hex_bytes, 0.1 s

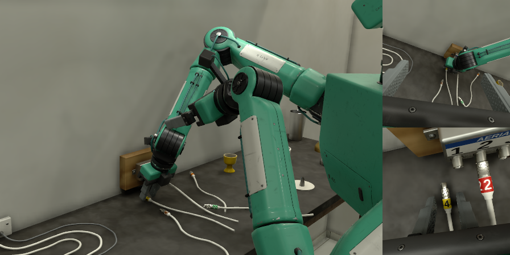R -111 581 1315, -32 90 29, 68 1 73, 30. L 8 226 955, -55 39 74, 67 -31 67, 110. Camera 605, 1 26 96, 100 -4 0

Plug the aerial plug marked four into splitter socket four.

7F280681E800800800B9B800800800800800800000
